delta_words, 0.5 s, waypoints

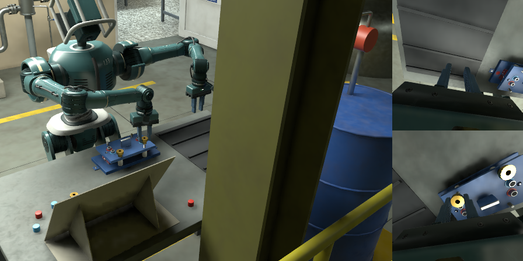R -165 938 1533, 0 100 -1, -91 0 -41, 29. L 57 873 1704, -1 100 0, -78 0 -63, 30. Base. Camera 1041, 3 50 87, 100 -6 0

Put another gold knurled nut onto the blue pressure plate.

R down 16 close 5 L right 0 B500500500
